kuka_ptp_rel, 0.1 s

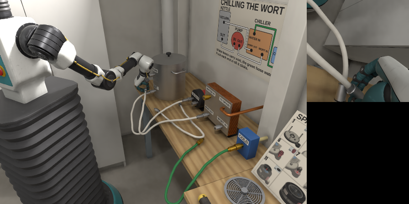R joints 40 0 58 24 -84 -126, 609 -186 71, 53 -14 -84, -36 86 -37, 13, tips 15 32 124, 24 59 125, 7 60 125, -9 40 61, -21 39 55. Torso joints 405. Base. Camera -461 -884 726, 74 44 -51, 49 -87 -5

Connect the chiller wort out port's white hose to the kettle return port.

GRIP(0.0)
SET_ring({ring_x -0.9, ring_y -0.1, ring_z -2.7})
SET_little({little_x -0.5, little_y -0.1, little_z -1.5})
